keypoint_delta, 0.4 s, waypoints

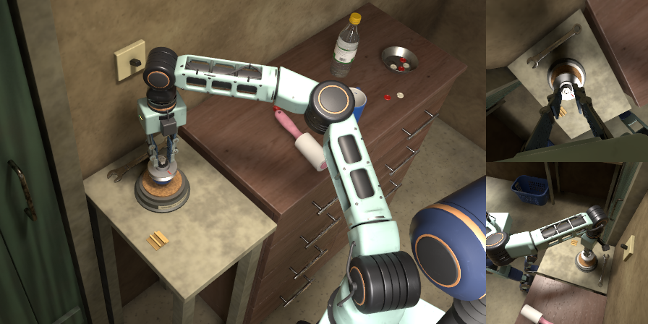R -79 1119 896, 1 100 -1, 91 0 42, 28. Camera 2141, 8 78 62, 99 -10 0

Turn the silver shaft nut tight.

R500500500522500503477500498
